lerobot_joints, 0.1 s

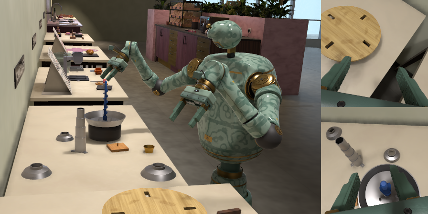R joints 25 57 27 112 107 -120 42, 469 -495 331, 71 8 -70, 11 -99 0, 52. L joints 58 48 -17 115 91 -134 87, 551 375 348, 69 15 -71, 21 -98 0, 78. Torso joints 344. Base. Camera 1249 1429 708, -49 -84 -24, -87 49 5
{"right_j1.pos": 24.7, "right_j2.pos": 56.9, "right_j3.pos": 27.4, "right_j4.pos": 112.4, "right_j5.pos": 106.8, "right_j6.pos": -119.7, "right_j7.pos": 41.9, "right_grip.pos": 47, "left_j1.pos": 58.4, "left_j2.pos": 47.6, "left_j3.pos": -17.0, "left_j4.pos": 114.8, "left_j5.pos": 90.9, "left_j6.pos": -134.3, "left_j7.pos": 86.5, "left_grip.pos": 71, "t1.pos": 343.8, "forward.pos": 0.0, "left.pos": 0.0, "turn_left.pos": 0.0}

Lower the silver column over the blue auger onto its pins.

{"right_j1.pos": 33.4, "right_j2.pos": 54.2, "right_j3.pos": 13.9, "right_j4.pos": 111.8, "right_j5.pos": 95.0, "right_j6.pos": -115.9, "right_j7.pos": 48.1, "right_grip.pos": 51, "left_j1.pos": 58.3, "left_j2.pos": 47.6, "left_j3.pos": -16.9, "left_j4.pos": 114.8, "left_j5.pos": 90.8, "left_j6.pos": -134.1, "left_j7.pos": 86.4, "left_grip.pos": 71, "t1.pos": 344.3, "forward.pos": 0.0, "left.pos": 0.0, "turn_left.pos": 0.0}
